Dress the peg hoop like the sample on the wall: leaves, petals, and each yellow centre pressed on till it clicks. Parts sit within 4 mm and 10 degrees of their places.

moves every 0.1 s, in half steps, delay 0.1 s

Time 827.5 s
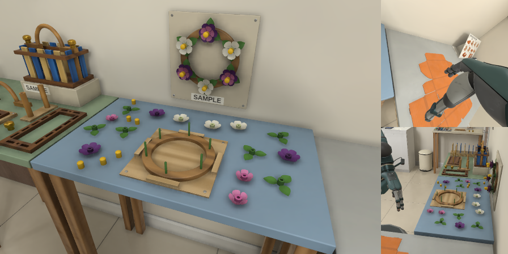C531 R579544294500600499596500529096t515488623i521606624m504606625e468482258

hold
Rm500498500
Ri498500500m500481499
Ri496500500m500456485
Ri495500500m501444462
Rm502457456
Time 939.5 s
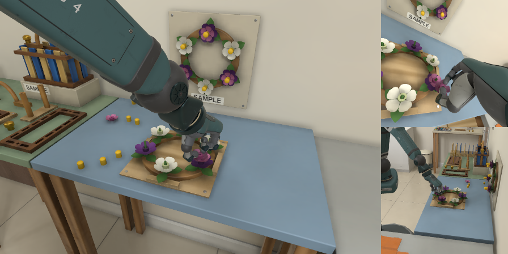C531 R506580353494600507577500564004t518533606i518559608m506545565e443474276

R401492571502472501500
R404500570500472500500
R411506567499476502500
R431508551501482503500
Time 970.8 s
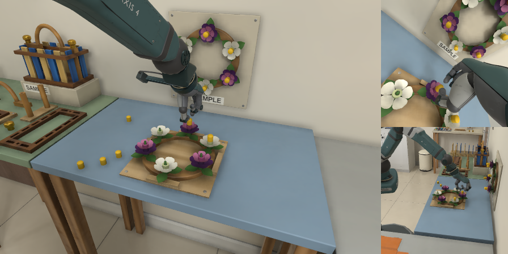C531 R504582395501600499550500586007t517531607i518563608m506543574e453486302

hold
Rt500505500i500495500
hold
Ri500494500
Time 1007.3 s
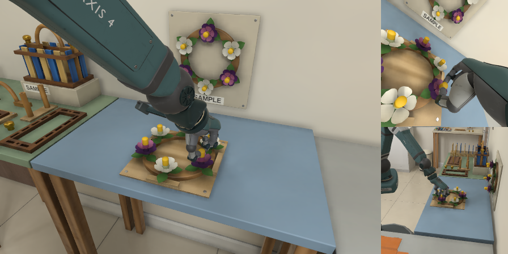C531 R511586358500600500567500574006t518532605i518562607m506544564e449477284

R502476501
R502472501t500504501i500496501m500500510
hold
Ri500495501
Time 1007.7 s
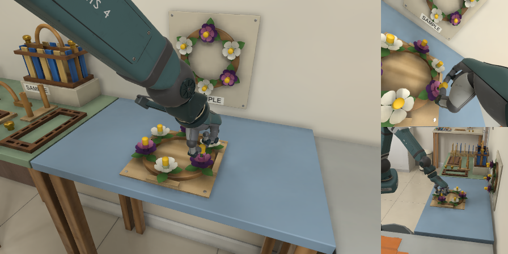C531 R511582358500600500567500574005t518532606i518561608m506543566e447476282

Rt500500499i500499498
R500498500t501502498i501497497m500500497
hold
R500502500t501504498i501496498
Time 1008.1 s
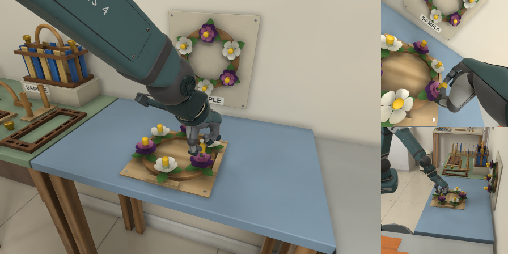C531 R511582358500600500567500574004t517533606i518560608m506544573e447476282

R500510500t500504499m500500497
R500514500m500500497
R500516500m500500497
R500516500m500500497
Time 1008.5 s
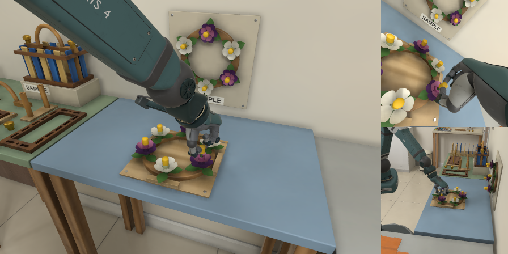C531 R511583358500600500567500574003t518533606i518560607m506544569e448476283

R500514500
R500510500
R500506500i500497499m500501498
hold
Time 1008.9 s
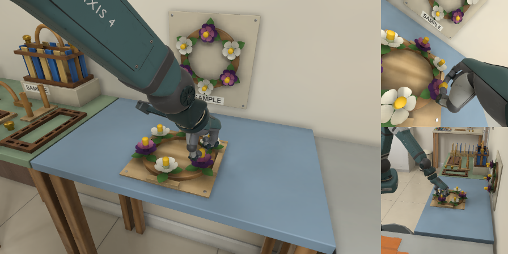C531 R511586358500600500567500574003t518533606i519559607m506544566e449477284

hold
R500512500
R500516500
R500516500
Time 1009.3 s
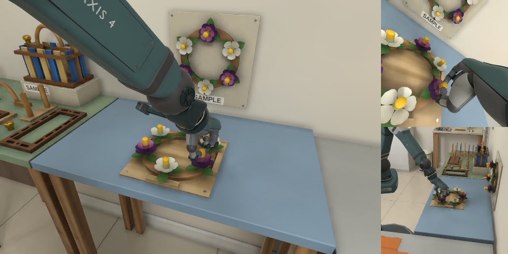C531 R511586358501600501567499574004t517533606i518559607m506545565e449477284

hold
hold
R500520500
R500522500
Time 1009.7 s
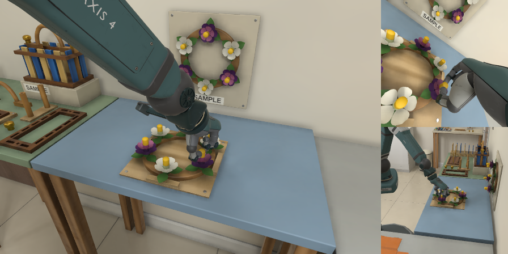C531 R511586358500600501567499574003t517533605i518560606m506545565e449477284

R500522500
hold
hold
R500492500t500502500
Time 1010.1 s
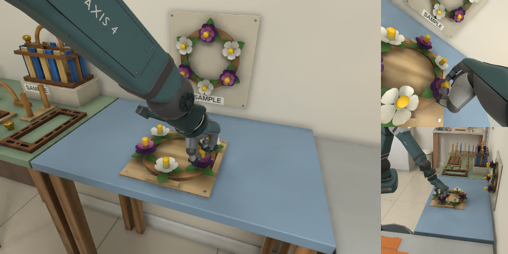C531 R511588358500600501567499574003t517534605i518559607m506545565e450478285

R501474498t500501500i500499500
R506462492500502500500t500499499i500501499
R508460480500504500500t500497500i500503499
R519456460500510500500t500494501i500504499
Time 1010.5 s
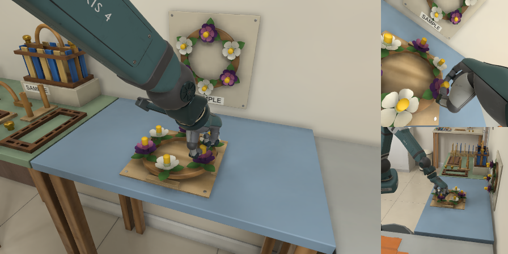C531 R511583357500600500568500574005t517533605i518561607m506545565e448477282

R527452440500514500500t499484501i498517499m500499504
R533450425500518500500t498485503i498517502m500499507
R538452420499520502500t499488502i498513502m500499507
R537456422497520501500t499494501m500500505
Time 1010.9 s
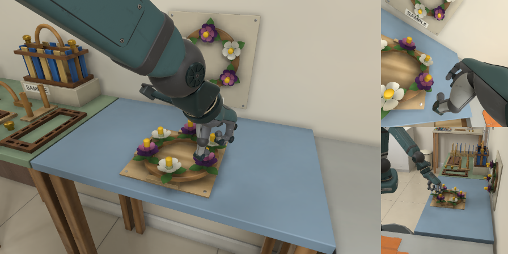C531 R517573345500600501575499566027t516518608i516577608m506543569e442474274

R534462430498516499500m500500503
R525472445498512499500m500500502
R518482462500510500500
R512490481
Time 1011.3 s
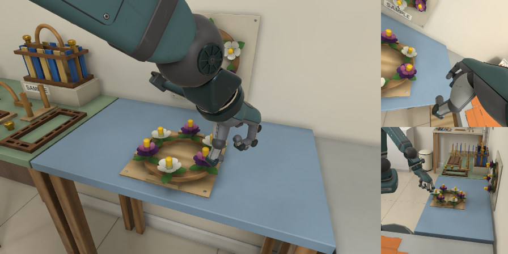C531 R522566332500600500582500557032t516514608i516579609m506543574e437473268

hold
R502500496
hold
R500500500t501505499i501494499
